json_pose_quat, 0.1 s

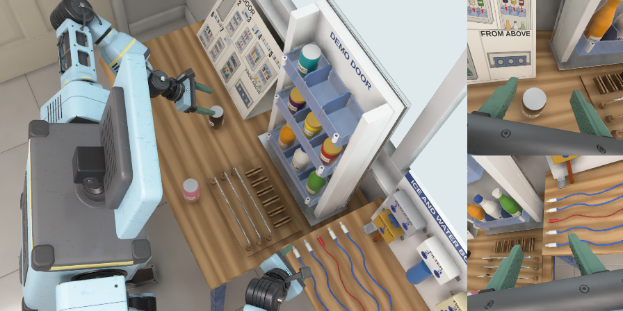R 533 -176 307, 58 47 -66, 47 -86 -21, 65. L 397 426 173, 80 -7 -59, -9 -100 -1, 75. Base. Camera 253 -499 1712, 11 42 -90, 98 -18 4
{"right": {"position": [0.533, -0.176, 0.307], "rotation": [0.190, -0.893, -0.183, -0.364], "gripper": 0.065}, "left": {"position": [0.397, 0.426, 0.173], "rotation": [0.018, 0.891, -0.043, 0.453], "gripper": 0.075}, "base": [0.000, 0.000, 0.000]}

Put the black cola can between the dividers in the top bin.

{"right": {"position": [0.533, -0.175, 0.307]}, "left": {"position": [0.384, 0.434, 0.133], "rotation": [0.015, 0.895, -0.035, 0.444]}}
